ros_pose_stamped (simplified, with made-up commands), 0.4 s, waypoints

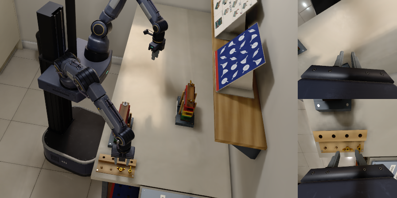R 530 -483 82, 0 0 -100, 95 32 0, 48. L 430 201 242, 0 0 -100, 26 96 0, 24. Base. Camera 822 -1353 1535, -16 67 -72, 92 36 13
right_pose: {position: {x: 0.5304, y: -0.4831, z: 0.0817}, orientation: {x: -0.585, y: -0.811, z: 0.000, w: 0.003}}
right_gripper: {position: 0.0479}
left_pose: {position: {x: 0.4299, y: 0.2014, z: 0.2417}, orientation: {x: 0.133, y: 0.991, z: 0.001, w: 0.000}}
left_gripper: {position: 0.0236}
base: {forward: 0.0000, left: 0.0000, turn_left: 0.000}

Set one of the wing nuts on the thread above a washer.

right_pose: {position: {x: 0.5325, y: -0.4876, z: 0.0377}, orientation: {x: -0.610, y: -0.793, z: -0.001, w: -0.001}}
left_pose: {position: {x: 0.4298, y: 0.2013, z: 0.2417}, orientation: {x: 0.133, y: 0.991, z: 0.002, w: 0.001}}
